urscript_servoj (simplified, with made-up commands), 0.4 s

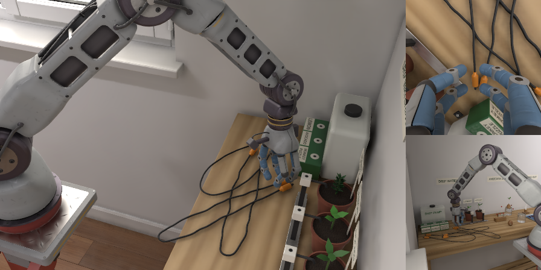R joints 56 44 93 -16 43 -93, 574 -534 57, -14 -12 -98, 66 73 -18, 19, tips 18 -17 146, 18 17 146, -18 18 147, -18 -17 146. Torso joints 434. Base. Camera -199 -598 809, 73 25 -63, 33 -95 0
servoj([0.9800, 0.7642, 1.6274, -0.2718, 0.7512, -1.6154])
rq_move(217)
set_thumb([0.018, -0.017, 0.146])
set_index([0.018, 0.017, 0.146])
set_middle([-0.018, 0.018, 0.147])
set_ring([-0.018, -0.017, 0.146])
set_torso([0.434])
set_base([0.000, 0.000, 0.0000])

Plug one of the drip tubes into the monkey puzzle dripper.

servoj([1.0027, 0.8496, 1.5677, -0.1950, 0.7773, -1.6932])
set_thumb([0.018, -0.018, 0.147])
set_index([0.018, 0.018, 0.147])
set_ring([-0.018, -0.018, 0.147])
